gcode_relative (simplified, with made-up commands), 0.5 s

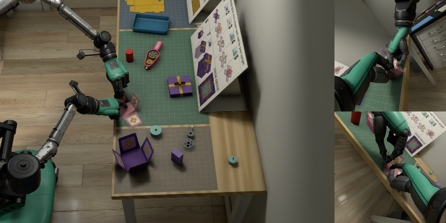R 574 64 807, 9 5 -99, 92 38 10, 0, tips 33 78 95, 29 111 121, 5 40 64, -10 38 59, -22 38 55. L 602 138 850, 17 -39 -91, -34 84 -42, 0, tips 16 -42 124, 24 -54 125, 7 -53 125, -10 -43 56, -22 -42 51. Base. Camera 719 -888 2154, 4 58 -81, 100 -6 1

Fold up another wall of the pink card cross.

T1 G91 G1 X2.2 Y-1.5 Z63.3 A-3.2 B7.9 C-0.1 S0.0
T1 M100 (index) 1.3 0.2 -0.1
